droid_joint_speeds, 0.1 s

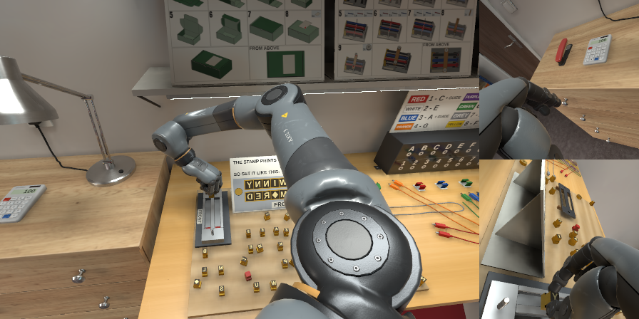R joints 79 69 -100 67 -77 103 -10, 498 -400 973, -1 0 -100, -94 -34 1, 0, tips 16 36 123, 25 59 124, 6 45 64, -14 43 57. L joints 42 56 -21 124 51 -99 50, 569 208 1183, 0 0 -100, -100 0 0, 96, tips 17 13 122, 29 -106 123, 6 -107 125, -18 -107 121. Torso joints 725. Base. Head -51 38. Camera 105 -67 1494, 50 -62 -61, -78 -63 0

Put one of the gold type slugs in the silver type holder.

[-0.15, -0.09, -0.02, -0.21, -0.04, -0.13, -0.14, 0.99, 0.000, 0.000, 0.000, 0.000, 0.000, 0.000, 0.000, 0.000, 0.000, 0.000, 0.000, 0.000, 0.00, 0.00, 0.00, -0.01, 0.00, 0.01, -0.01, 0.00, 0.000, 0.000, 0.000, 0.000, 0.000, 0.000, 0.000, 0.000, 0.000, 0.000, 0.000, 0.000, 0.000, 0.000, 0.000, 0.00, 0.00, 0.00]
